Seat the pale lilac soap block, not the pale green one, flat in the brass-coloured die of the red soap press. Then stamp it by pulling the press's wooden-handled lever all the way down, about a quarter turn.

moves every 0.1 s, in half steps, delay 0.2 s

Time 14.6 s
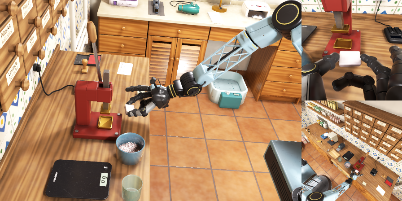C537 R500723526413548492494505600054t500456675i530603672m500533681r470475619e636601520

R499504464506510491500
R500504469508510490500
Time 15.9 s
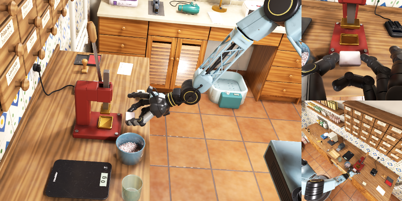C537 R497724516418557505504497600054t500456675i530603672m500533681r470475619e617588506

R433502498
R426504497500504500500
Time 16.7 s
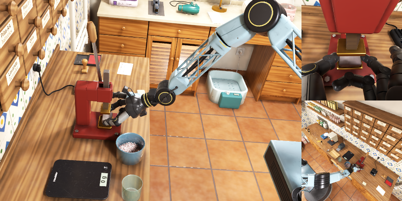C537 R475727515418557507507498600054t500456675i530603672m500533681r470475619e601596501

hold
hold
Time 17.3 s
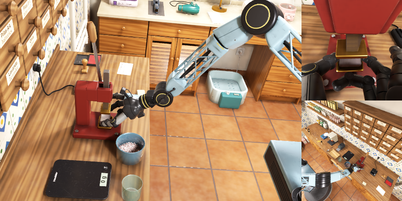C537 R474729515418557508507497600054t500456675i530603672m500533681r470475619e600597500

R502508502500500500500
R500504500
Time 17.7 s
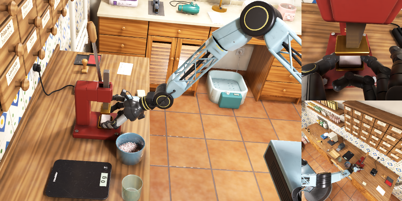C537 R474731515418557507507497600054t500456675i530603672m500533681r470475619e600599501

hold
hold
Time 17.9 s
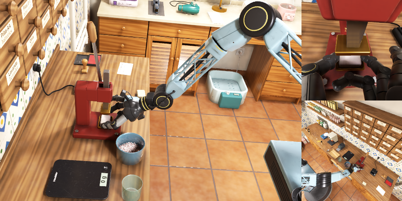C537 R474731516418557507507497600054t500456675i530603672m500533681r470475619e600599501

Rt500480500m500517502
Rt500471499
Rt500470498m500518501
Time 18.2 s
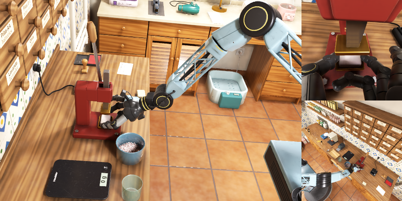C537 R474731516418557507507497600055t500456675i530603672m500534681r470475619e600599501

Rt500488499m500511498
Rt500505500m500507497
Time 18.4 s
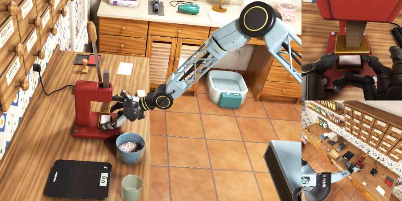C537 R474731516418557507507497600085t500438676i530603672m500547683r470475619e600599501

Rt500511501m500507497
Rt500510501m500505497
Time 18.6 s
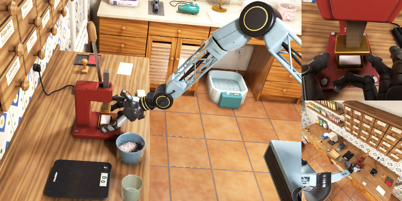C537 R474731516418557507507497600099t500430675i530603672m500552682r470475619e600599501

hold
hold
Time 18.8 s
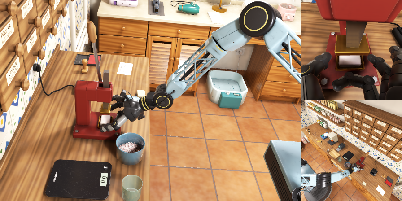C537 R474731516418557507507497600096t500437675i530603672m500556680r470475619e600599501

hold
R510488498t500504500i500484506m500498500r500547553
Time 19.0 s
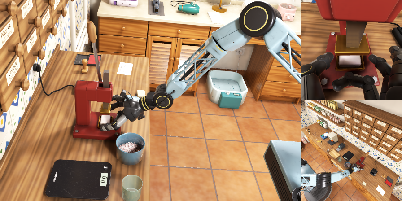C537 R474731516418557507507497600094t500440676i530603672m500558679r470475619e600599501

R520478500t500508500i500481506m500494500r500567559e521478504
R537472501t500510500i500480504m500491500e532470508
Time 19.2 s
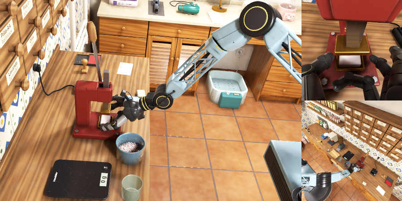C537 R475730515418557507507497600093t500441676i530600674m500558678r470478632e600598501

R553476502t500512500i500486501m500489500e538466509
R565482500t500505500i500489500m500489500e545464510
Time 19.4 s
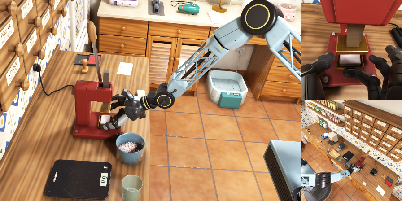C537 R479727516418557508507497600083t500446676i530584678m500553678r470525674e604594502

R580476501t500505500i500490500m500495500e555460512
R576450506t500504500i500489500m500496500e565448508
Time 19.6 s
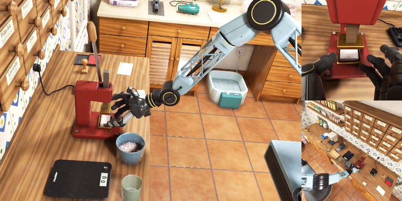C537 R485725516418557508507497600071t500452676i530577678m500546678r470540678e608590502

R561430509498498502500i500489500
R533412512499498506500i500489500
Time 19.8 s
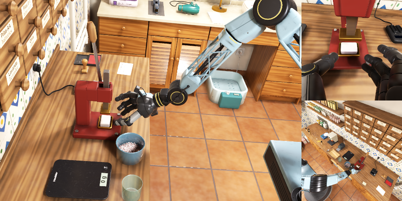C537 R492722516418557508507497600068t500453676i530572678m500544678r470541678e614584503

R511402514500498510500i500489500e568456504
R494398513499496514500i500489500e567468508
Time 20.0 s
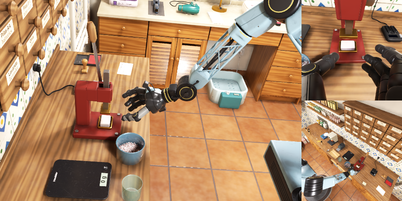C537 R498714517417556507507497600065t500455676i530565678m500543678r470541678e621578502

R491398516499496514500i500488500e562474507
R488398514499496514500i500488500e558476505
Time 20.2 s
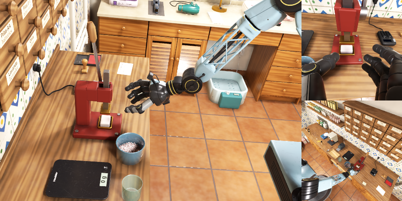C537 R498703518415552507507497600064t500455676i530559678m500543678r470541678e628574503

R486396515499496514500i500489500e556478506
R486398515499496514500t500504500i500501500m500497500r500499500e552482505
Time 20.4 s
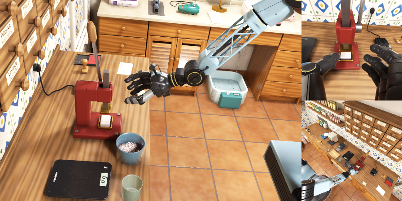C537 R497692520412548506506497600064t500456676i530551678m500543678r470541678e634571503

R486400515499498514500t500501500i500499500m500499500r500501500e548486505
R480402512499498516500i500497500e542492504
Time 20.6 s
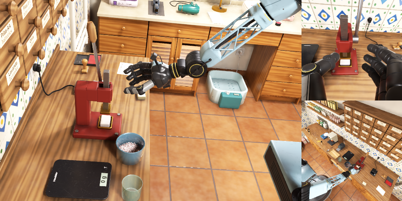C537 R495680522410543505505498600063t500456676i530545678m500543678r470541678e639568503

R470404514499496516500t500499500e530498507
R457410512499496514500t500499500i500496500e516506507
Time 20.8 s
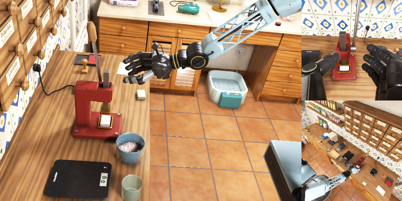C537 R493670523408539504504499600061t500457676i530547678m500541678r470541678e644567503

R445416512501498514500e502512510
R432426507501498516500e484520511
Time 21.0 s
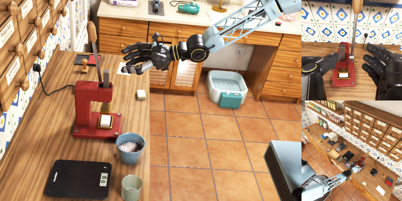C537 R488657525405532503503499600061t500457676i530543678m500541678r470542678e646567503

R422436506499496516500e468528512
R413450504499498514500e454536513
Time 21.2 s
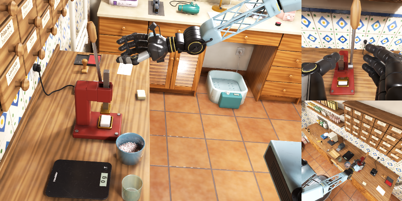C537 R481648526404527502502499600061t500457676i530542678m500542678r470542678e644569505

R409462503499498514500e443542513
R411472500501498514500e437546510
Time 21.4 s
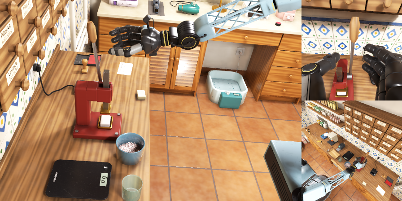C537 R472643527403523501501500600061t500457676i530542678m500542678r470542678e640573506

R414482500500498512500e438546507
R429490499500500510500e444542504
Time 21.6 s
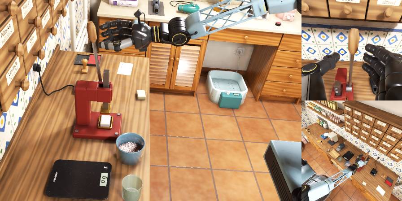C537 R462639527402518500500500600061t500457676i530542678m500542678r470542678e633578508

R443492498500500510500
R459496499
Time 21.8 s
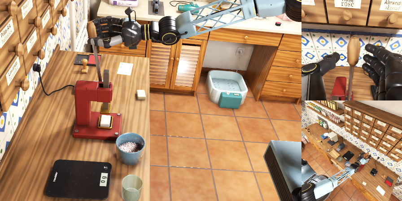C537 R454638527401514499499500600061t500457676i530542678m500542678r470542678e627583508

R471496499501500506500
R486498499
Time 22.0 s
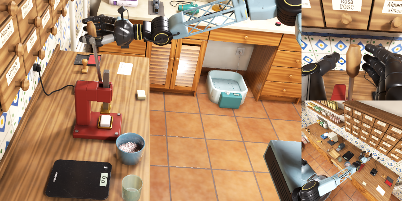C537 R449637527401512499499500600061t500457676i530542678m500542678r470542678e624586509

hold
hold
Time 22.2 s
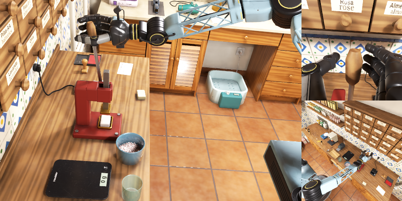C537 R447637527401511499499500600061t500457676i530542678m500542678r470542678e622587508

hold
R500500500i500488500m500489500
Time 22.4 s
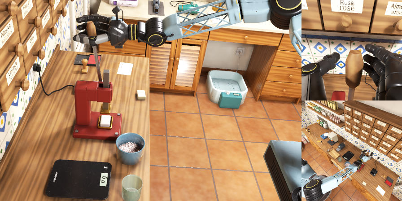C537 R447637527401510499499500600061t500457676i530542678m500542678r470542678e622587508

Ri500490501m500489501
Ri500483496m500483496
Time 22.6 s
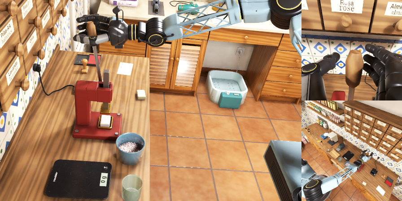C537 R447637527401510499499500600061t500457676i530542678m500541678r470542678e622587508

Ri500483496m500483496
Ri500484495m500484495
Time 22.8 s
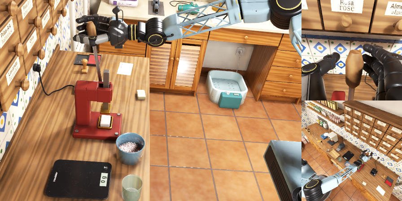C537 R447637527401510499499500600050t500456676i530531678m500530678r470542678e622587508

Ri500484494m500484494
Ri500485493m500485493
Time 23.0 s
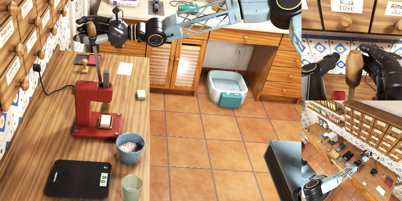C537 R447637527401510499499500600042t500456676i530522675m500522675r470542678e622587508

Ri500486494m500485493
Ri500488496m500488495
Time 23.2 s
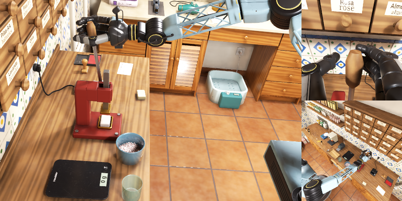C537 R447637527401510499499500600032t500456676i530513672m500512672r470542678e622587508

Ri500489496m500489496
Ri500490496m500491496
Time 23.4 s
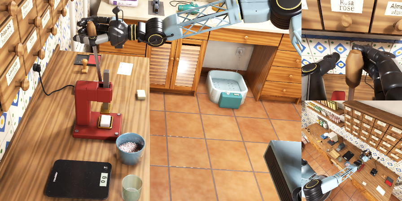C537 R447637527401510499499500600024t500456676i530505668m500504668r470542678e622587508

Ri500493497
R504498499
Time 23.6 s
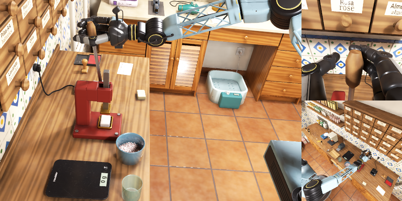C537 R447637527401510499499500600016t500456676i530497665m500496665r470542678e622587508

R514494499
R529492501m500498500
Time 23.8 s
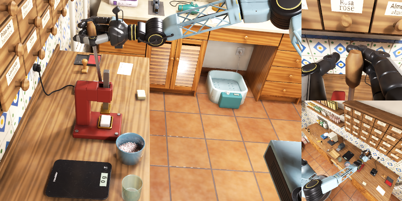C537 R447637527401510499499500600014t500456676i530494664m500494664r470542678e622587508

R547488501m500497500
R561488499500500498500m500496499
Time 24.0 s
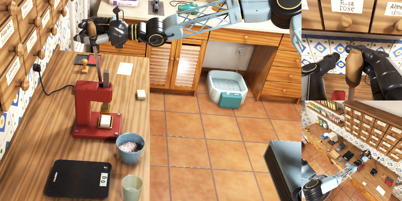C537 R449636527401510499499500600013t500457676i530493664m500494664r470542678e624585508

R577490500499500494500m500496498
R589496498500500490500m500497497e575454496
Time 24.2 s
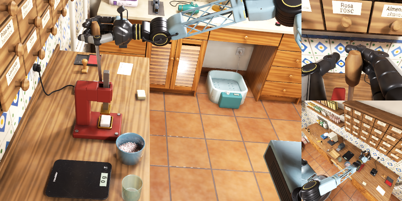C537 R456635527401511499499500600012t500457676i530493664m500492664r470542678e629581508

R597502498499500486500e580454495
R600510500499498484500m500499497e580454491
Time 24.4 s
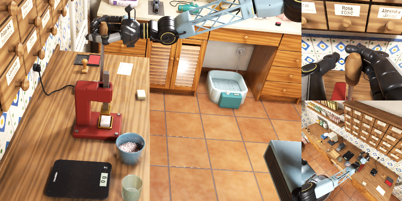C537 R463635527401513499499500600012t500457676i530493664m500492664r470542678e637576507

R600520500501498484500m500501498e577458488
R600532500501498482500m500502500e573466488
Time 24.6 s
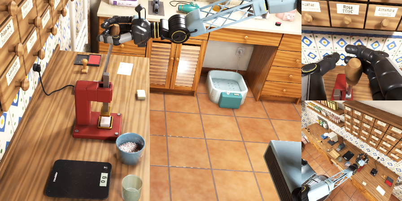C537 R473636527402518500500500600011t500457676i530493664m500491662r470542678e645570506

R596540501499498482500m500503502e565472490
R592548501499500482500m500503504e557476489
